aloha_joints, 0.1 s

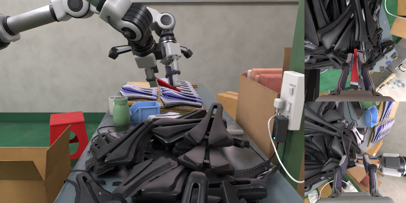R joints 127 -16 70 67 -50 -23, 701 37 313, 20 66 -72, 3 73 68, 44. L joints 112 -5 41 32 -63 26, 769 90 278, 14 -46 -88, 53 -71 46, 14. Torso joints 664. Camera 704 -741 453, -1 96 -28, 100 1 0
[1.953, -0.093, 0.713, 0.565, -1.096, 0.462, 0.14, 2.208, -0.281, 1.229, 1.168, -0.877, -0.394, 0.46, 0.664]

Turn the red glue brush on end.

[1.954, -0.093, 0.715, 0.566, -1.095, 0.461, 0.00, 2.173, -0.300, 1.195, 1.180, -0.860, -0.388, 0.45, 0.664]
